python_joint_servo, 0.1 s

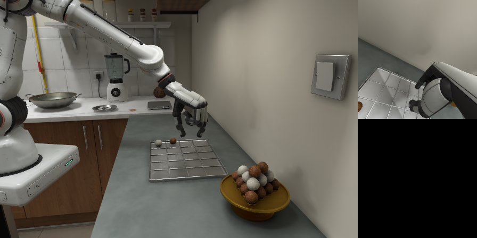R joints -22 12 111 -38 29 36, 639 196 110, 0 -2 -100, 100 3 0, 22, tips 21 36 177, 22 97 179, 9 62 105, -14 57 93, -30 55 85. Torso joints 533. Base. Camera 727 -586 397, -16 94 -29, 99 16 -2
arm.servo_j([-0.376, 0.211, 1.931, -0.668, 0.513, 0.630])
arm.gripper.move(0.022)
arm.move_thumb(0.021, 0.036, 0.177)
arm.move_index(0.022, 0.097, 0.179)
arm.move_middle(0.009, 0.062, 0.105)
arm.move_ring(-0.014, 0.057, 0.093)
arm.move_little(-0.030, 0.055, 0.085)
torso.move(0.533)
base.move(0.000, 0.000, 0.000)

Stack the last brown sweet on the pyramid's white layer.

arm.servo_j([-0.458, 0.187, 1.995, -0.692, 0.481, 0.708])
arm.move_thumb(0.021, 0.037, 0.177)
arm.move_index(0.021, 0.096, 0.178)
arm.move_ring(-0.014, 0.058, 0.093)
arm.move_little(-0.029, 0.055, 0.084)
